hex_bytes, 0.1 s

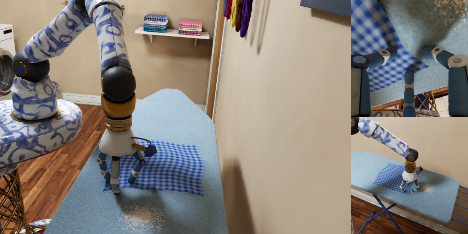R -107 463 661, 1 100 0, -87 0 -50, 46, tips 0 -31 146, 27 16 146, -26 14 146. Camera 1358, 3 39 92, 100 -7 0

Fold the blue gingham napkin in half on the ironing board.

800800800800800800E158009727AF6C2741741947744743
